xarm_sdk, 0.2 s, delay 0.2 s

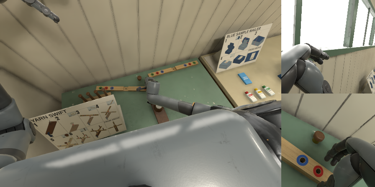R 504 -169 40, 2 2 -100, 97 -24 2, 49, tips 17 13 124, 26 79 125, 6 79 125, -15 79 121. L 521 112 637, -6 -82 -57, -83 36 -43, 96, tips 17 13 122, 29 -106 123, 6 -107 125, -18 -107 121. Base. Head -14 64. Camera 111 -15 791, 42 -11 -90, -25 -97 0
right.set_servo_cartesian([504.4, -168.6, 40.0, 179.0, -1.3, 76.2])
right.set_gripper_position(436)
right.move_thumb(16.5, 13.4, 123.9)
right.move_index(26.5, 79.0, 125.1)
right.move_middle(5.6, 79.2, 124.8)
right.move_ring(-15.5, 79.1, 121.2)
left.set_servo_cartesian([520.7, 111.6, 637.3, -142.6, -44.6, -141.8])
left.set_gripper_position(850)
left.move_thumb(16.8, 12.6, 122.0)
left.move_index(29.1, -105.9, 123.5)
left.move_middle(5.6, -106.9, 124.6)
left.move_ring(-18.0, -107.0, 121.0)
base.move(0.0, 0.0, 0.0)
head.move(-14.3, 64.2)

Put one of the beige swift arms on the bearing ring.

right.set_servo_cartesian([520.1, -100.1, 75.6, 175.4, -3.1, 75.8])
right.set_gripper_position(431)
right.move_thumb(16.5, 14.4, 123.9)
right.move_index(26.7, 79.3, 125.1)
right.move_middle(5.6, 79.5, 124.8)
right.move_ring(-15.8, 79.5, 121.2)
left.set_servo_cartesian([520.3, 111.8, 637.5, -142.6, -44.6, -141.8])
base.move(-0.1, 0.0, 0.0)
